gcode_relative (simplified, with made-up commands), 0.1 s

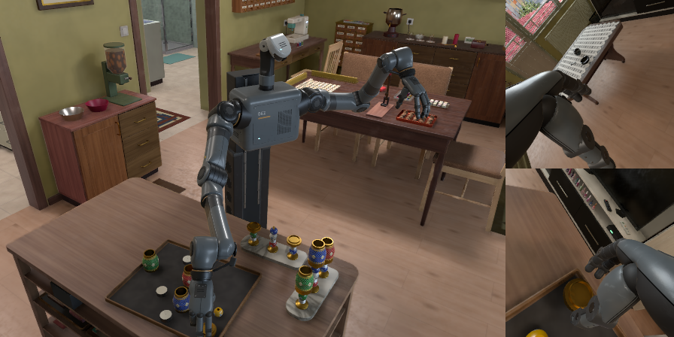R 696 -574 57, 0 0 -100, 85 -52 0, 62, tips 17 7 124, 27 86 125, 6 86 125, -13 41 67. L 422 462 449, 0 0 -100, -100 0 0, 96, tips 17 13 122, 29 -106 123, 6 -107 125, -18 -107 121. Camera 1442 -857 1020, -76 43 -49, 49 87 2

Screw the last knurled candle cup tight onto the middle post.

T1 G91 G1 X0.2 Y-0.1 Z-5.3 A0.0 B0.0 C0.0 S62.6
